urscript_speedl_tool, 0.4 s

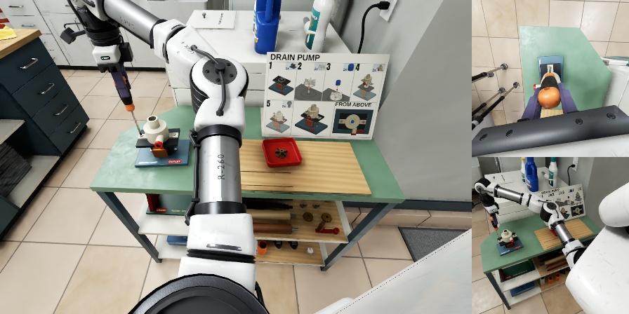R -304 324 544, -2 100 -2, -22 2 98, 31. Base. Head -24 48. Camera 591, 0 74 67, 100 0 0

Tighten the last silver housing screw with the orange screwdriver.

speedl(in_tool([0.005, -0.009, 0.000, 0.00, 0.01, 1.91]), a=5)
rq_move(205)
set_base([0.000, 0.000, 0.000])
set_head([0.00, 0.00])
